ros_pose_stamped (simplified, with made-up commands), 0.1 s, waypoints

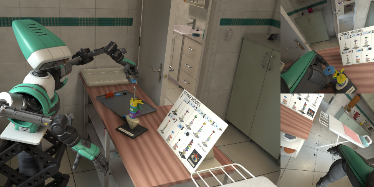R 370 -456 227, 0 0 -100, 100 0 0, 96, tips 15 -12 123, 21 106 124, 4 106 125, -13 107 122, -28 104 102. L 522 228 330, 21 -29 -93, -80 -60 0, 15, tips 16 -26 125, 15 -69 126, 7 -44 67, -10 -41 60, -22 -40 54. Base. Camera 495 -1348 958, 5 91 -41, 100 -2 7
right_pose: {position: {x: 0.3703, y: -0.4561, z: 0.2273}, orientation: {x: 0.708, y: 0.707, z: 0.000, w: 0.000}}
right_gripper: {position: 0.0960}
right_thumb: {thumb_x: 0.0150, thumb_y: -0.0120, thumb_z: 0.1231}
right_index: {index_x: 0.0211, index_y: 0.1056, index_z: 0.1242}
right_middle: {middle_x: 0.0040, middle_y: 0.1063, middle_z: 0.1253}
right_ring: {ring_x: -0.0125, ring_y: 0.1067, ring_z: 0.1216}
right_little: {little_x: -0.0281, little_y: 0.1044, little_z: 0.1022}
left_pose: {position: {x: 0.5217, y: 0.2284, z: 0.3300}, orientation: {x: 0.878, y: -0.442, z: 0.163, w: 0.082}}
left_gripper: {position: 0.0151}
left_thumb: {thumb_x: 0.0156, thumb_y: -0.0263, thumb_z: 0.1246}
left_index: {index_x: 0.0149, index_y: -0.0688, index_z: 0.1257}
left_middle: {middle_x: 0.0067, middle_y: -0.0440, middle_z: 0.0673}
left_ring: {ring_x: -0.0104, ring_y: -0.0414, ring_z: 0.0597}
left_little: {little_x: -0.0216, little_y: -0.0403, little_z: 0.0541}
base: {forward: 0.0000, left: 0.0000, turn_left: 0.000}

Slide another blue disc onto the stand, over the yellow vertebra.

right_pose: {position: {x: 0.3700, y: -0.4559, z: 0.2274}, orientation: {x: 0.708, y: 0.707, z: 0.000, w: 0.000}}
left_pose: {position: {x: 0.5219, y: 0.2204, z: 0.3263}, orientation: {x: 0.878, y: -0.442, z: 0.165, w: 0.084}}
left_gripper: {position: 0.0006}
left_thumb: {thumb_x: 0.0162, thumb_y: -0.0318, thumb_z: 0.1236}
left_index: {index_x: 0.0155, index_y: -0.0628, index_z: 0.1247}
left_middle: {middle_x: 0.0066, middle_y: -0.0444, middle_z: 0.0665}
left_ring: {ring_x: -0.0096, ring_y: -0.0414, ring_z: 0.0589}
left_little: {little_x: -0.0212, little_y: -0.0402, little_z: 0.0542}
base: {forward: 0.0000, left: -0.0001, turn_left: 0.000}
